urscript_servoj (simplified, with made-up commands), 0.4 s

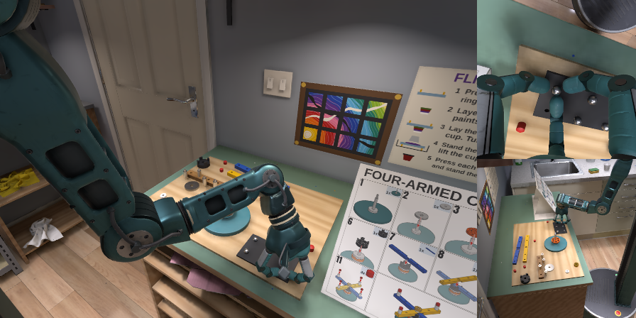R joints 8 6 91 -38 -85 -108, 424 -114 14, 0 0 -100, -16 99 0, 19, tips 0 -18 137, 16 9 137, -15 9 136. Torso joints 767. Base. Camera 115 -361 547, 51 70 -50, 80 -59 -1
servoj([0.1319, 0.1067, 1.5958, -0.6661, -1.4848, -1.8819])
rq_move(222)
set_thumb([0.000, -0.018, 0.137])
set_index([0.016, 0.009, 0.137])
set_middle([-0.015, 0.009, 0.136])
set_torso([0.767])
set_base([0.000, 0.000, 0.0000])

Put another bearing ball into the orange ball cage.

servoj([0.1317, 0.1060, 1.5907, -0.6668, -1.4801, -1.8780])
rq_move(236)
set_thumb([0.000, -0.013, 0.137])
set_index([0.012, 0.006, 0.137])
set_middle([-0.011, 0.007, 0.136])
set_base([0.000, 0.000, 0.0004])
